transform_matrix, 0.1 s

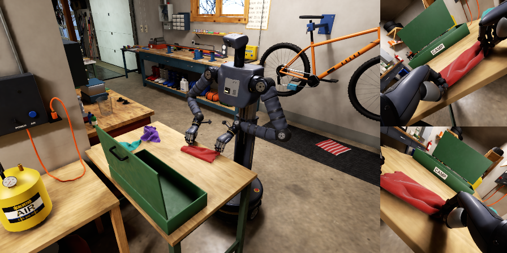R 402 -111 28, 33 21 -92, 89 26 38, 0, tips 15 49 121, 21 56 125, 4 55 124, -12 51 122, -28 53 109. L 333 78 34, 32 -11 -94, -95 0 -32, 0, tips 15 -50 120, 20 -56 125, 4 -52 124, -12 -50 121, -28 -52 109. Base. Camera 1371 953 926, -59 -66 -46, -74 68 -2
right matrix: -0.315 0.890 0.330 0.402 0.944 0.258 0.206 -0.111 0.098 0.377 -0.921 0.028; gripper: 0.000; thumb: 0.015 0.049 0.121; index: 0.021 0.056 0.125; middle: 0.004 0.055 0.124; ring: -0.012 0.051 0.122; little: -0.028 0.053 0.109
left matrix: -0.038 -0.947 0.320 0.333 -0.994 0.003 -0.108 0.078 0.101 -0.322 -0.941 0.034; gripper: 0.000; thumb: 0.015 -0.050 0.120; index: 0.020 -0.056 0.125; middle: 0.004 -0.052 0.124; ring: -0.012 -0.050 0.121; little: -0.028 -0.052 0.109
base: 0.000 0.000 0.000

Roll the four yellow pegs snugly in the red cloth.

right matrix: -0.315 0.890 0.331 0.399 0.944 0.258 0.205 -0.111 0.097 0.377 -0.921 0.027; thumb: 0.017 0.058 0.117; index: 0.020 0.046 0.121; middle: 0.004 0.053 0.123; little: -0.028 0.054 0.109
left matrix: -0.036 -0.951 0.308 0.329 -0.994 0.003 -0.107 0.078 0.101 -0.310 -0.945 0.031; thumb: 0.018 -0.065 0.113; index: 0.020 -0.041 0.119; middle: 0.005 -0.048 0.122; ring: -0.012 -0.050 0.122
